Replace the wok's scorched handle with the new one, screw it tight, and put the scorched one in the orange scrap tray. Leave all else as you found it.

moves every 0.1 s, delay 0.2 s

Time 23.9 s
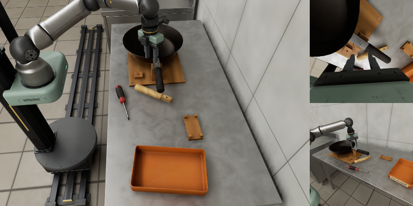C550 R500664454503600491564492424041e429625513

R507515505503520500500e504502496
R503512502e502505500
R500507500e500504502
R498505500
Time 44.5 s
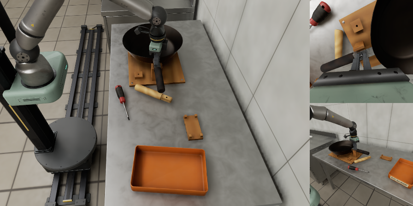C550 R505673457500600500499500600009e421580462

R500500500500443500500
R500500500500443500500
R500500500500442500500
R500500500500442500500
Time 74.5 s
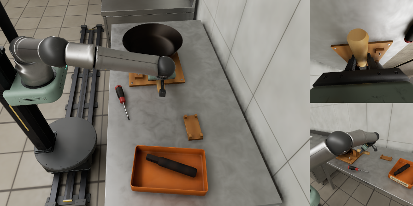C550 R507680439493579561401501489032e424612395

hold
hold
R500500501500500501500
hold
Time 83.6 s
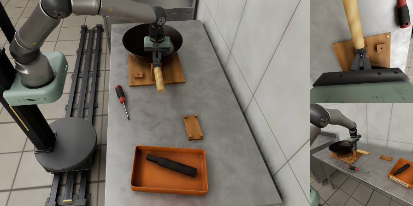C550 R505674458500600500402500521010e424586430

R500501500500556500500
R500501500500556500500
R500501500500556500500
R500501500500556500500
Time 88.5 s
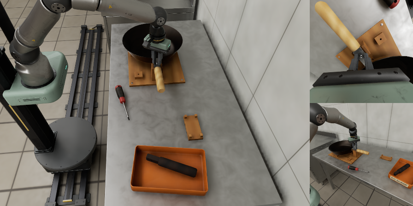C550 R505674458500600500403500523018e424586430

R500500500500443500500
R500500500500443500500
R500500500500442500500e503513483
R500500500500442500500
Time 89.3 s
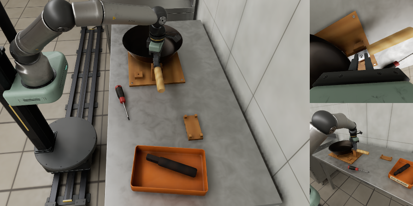C550 R505673458500600499487499401018e426594418

R500500500
hold
R500500500500501500482
hold
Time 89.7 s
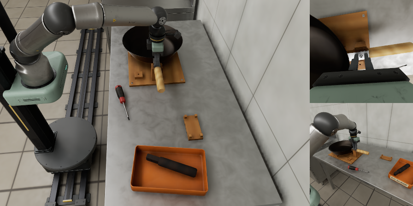C550 R505674458500600500506500400018e427595417

hold
R500500500
R500500500500512500500
R500500501500534500500
R500500501500549500500e498490512
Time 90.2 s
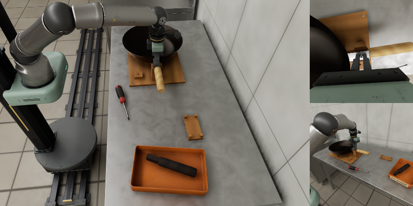C550 R505674458500600500502500400010e426595417

R500500501500553501500
R500500501500554500500
R500500501499554500500
R500500501500554500500
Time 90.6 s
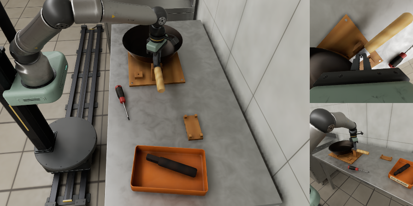C550 R505674458500600500435500424010e425590423

R500500501500554500500e498493512
R500500501500553500500
R500500501500553500500
R500500501500554500500
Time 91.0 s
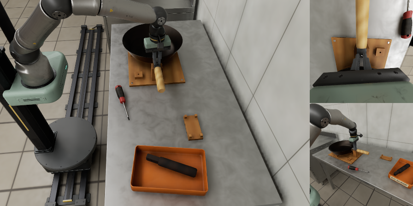C550 R505674458500600500401500487010e424587428

R500500501500554500500
R500500501500554500500
R500500501500553500500
R500500500501554500500
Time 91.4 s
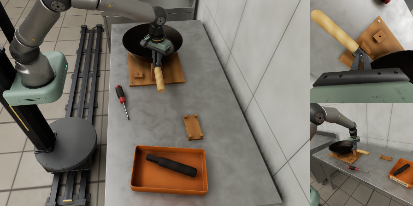C550 R505674458500600500431500572010e423583437

R500500500501554500500e499497511
R500500500500554500500
R500500500500554500500
R500500500500554500500
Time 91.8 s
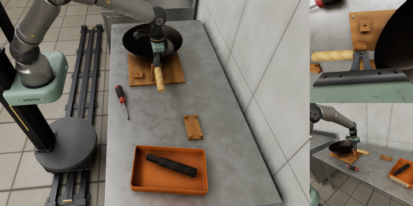C550 R505674458500600500496500600010e422581441

R500500500500554500500
R500500500500553500500
R500500500500553500500e500499510
R500500500500554500500
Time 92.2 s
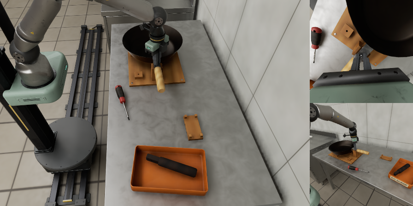C550 R505674458500600500578500562010e422580449

R500500500500554500500
R500500500500554500500
R500500500500554500500
R500500500500553500500
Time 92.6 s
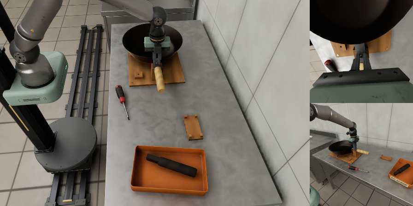C550 R505674458500600500599500485010e422580455

R500500500500554500500
R499500500499554500500
R499500500499554500500e500501511
R500500500500542500500
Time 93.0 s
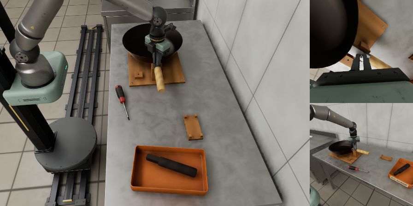C550 R505674458500600500563500423010e422580460

R500500500500519500500
R500500500500504500500
hold
hold
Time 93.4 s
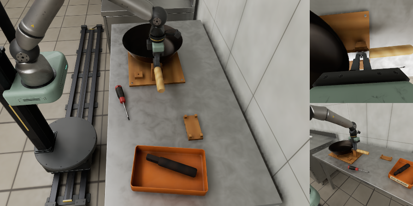C550 R505674458500600500510500401010e422580463

R500500500500500500510
R500500500500500500508
hold
hold
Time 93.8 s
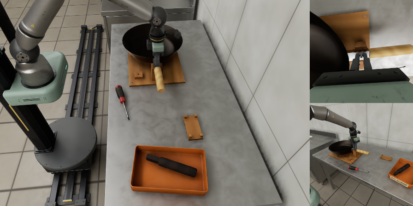C550 R505674458500600500510500400020e422580463

R500500500500487500500
R500500500500463500500
R500500500500447500500
R500500500500443500500
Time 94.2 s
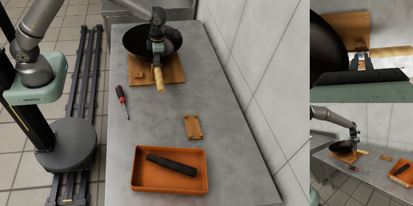C550 R505674458500600500526500403018e422580461

R500500500500443500500
R500500500500442500500
R500500500500442500500
R500500500500443500500
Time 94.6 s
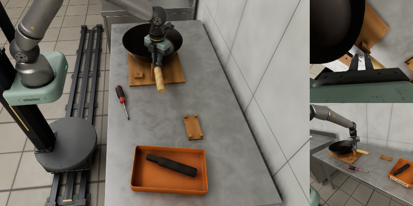C550 R505674458500600499591500458018e422580456

R500500500500442500500e501501482
R500500500500442501500
R500500499500443501500
R500500500500443500500
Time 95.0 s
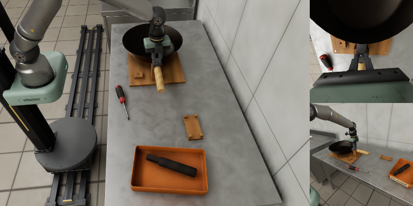C550 R505674458501600500594499534018e422580450

R500499500501442500500
R500500500500442500500
R500500500500442500500
R500500501500443500500e502505482
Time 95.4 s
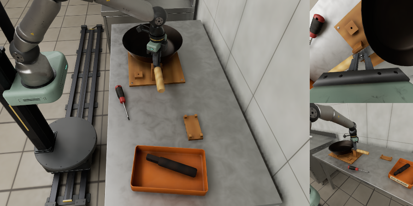C550 R505674458500600500522500598018e422581442

R500500500500443500500
R500500500500442500500
R500500500500442500500
R500500500500443500500
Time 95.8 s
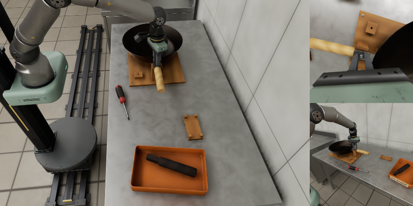C550 R505674458500600500438500578018e423583435

R500500500500442500500
R500500500500442500500e504510482
R500500499500442500500
R500500500500443500500
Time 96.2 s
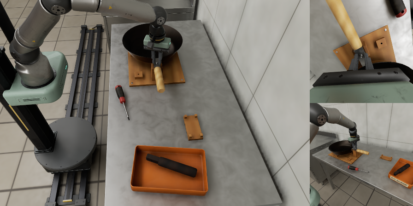C550 R505674458500600500400500501018e424587428

R500500501500443500500
R500501500500442500500
R500500499500442500500
R500500500500443500500e504514483
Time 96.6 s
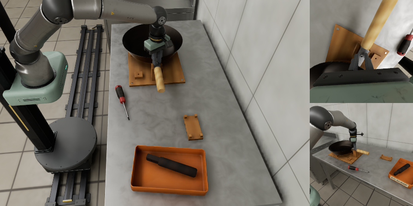C550 R505673458500600500436500423018e426591422

R500500500500456500500
R500500500500479500500
hold
hold
